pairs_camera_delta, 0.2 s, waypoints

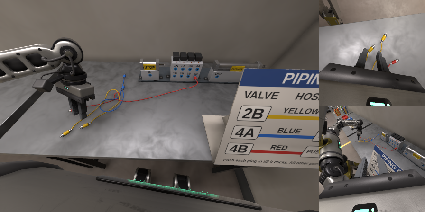R 362 -74 54, -78 -6 62, 47 -71 53, 28. L -293 28 389, -22 86 47, -90 -36 23, 28. Base. Head 8 53. Camera 402, 0 -60 -80

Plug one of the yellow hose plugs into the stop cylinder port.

R: position x=+0 y=+0 z=+0 | L: position x=-21 y=+7 z=-5 rotation rx=-1.0 ry=+6.1 rz=+7.3
